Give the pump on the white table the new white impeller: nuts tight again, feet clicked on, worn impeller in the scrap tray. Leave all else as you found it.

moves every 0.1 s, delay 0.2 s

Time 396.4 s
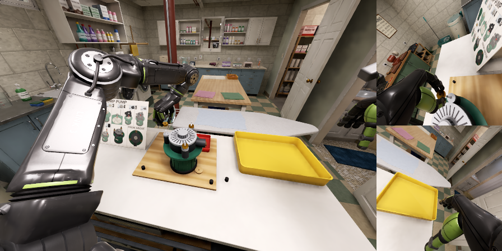C533 R618553325500600500550500587096t515488623i521606624m504606625r487607622l472604602e621528233 L475572372500600500593500538017t515469624i524439625m506435625r490457556l478458551e448514326

hold
hold
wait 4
L499502499
L500506499
L500508500
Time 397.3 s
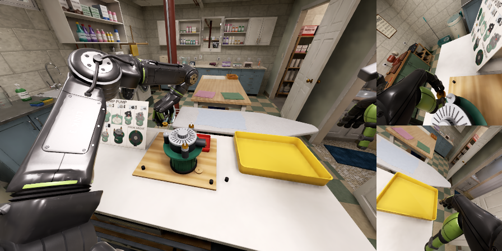C533 R618553325500600500550500587096t515488623i521606624m504606625r487607622l472604602e621528233 L475573372500600500593500538017t515469624i524439625m506435625r490457556l478458551e448515326

L500508500
L499506499
L499505499
L499504499
L499503499
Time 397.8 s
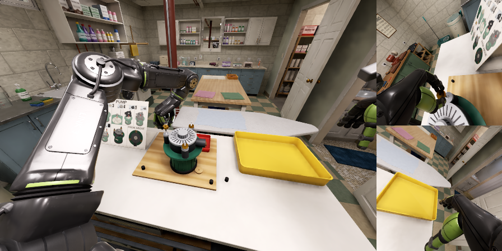C533 R618553325500600500550500587096t515488623i521606624m504606625r487607622l472604602e621528233 L475577373500600500593500538017t515469624i524439625m506435625r490457556l478458551e448516327

L499501499
hold
L500499498
hold
hold
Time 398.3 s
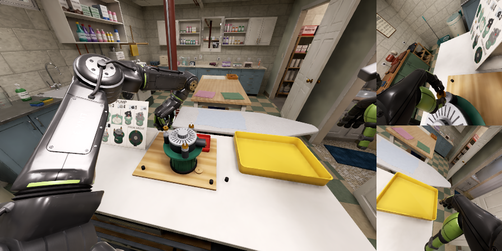C533 R618553325500600500550500587096t515488623i521606624m504606625r487607622l472604602e621528233 L475579373500600500593500538017t515469624i524439625m506435625r490457556l478458551e448517328

L499502499
L499506499
L499509499
L499510499
L500508499
